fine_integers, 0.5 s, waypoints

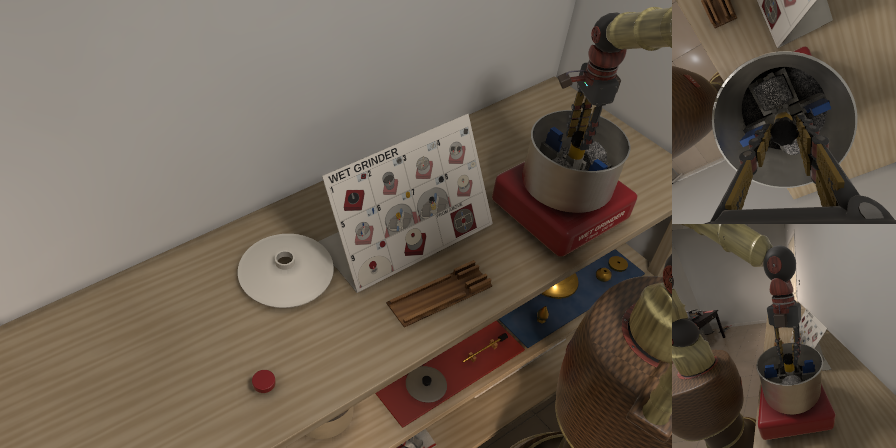R 426 -299 261, 0 0 -100, 79 -61 0, 40. Base. Camera -35 1078 1360, 46 -51 -73, -74 -67 -1
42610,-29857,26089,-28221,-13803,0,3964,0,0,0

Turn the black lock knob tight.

42664,-30037,26100,-31240,3272,26,4980,-12,-12,-1
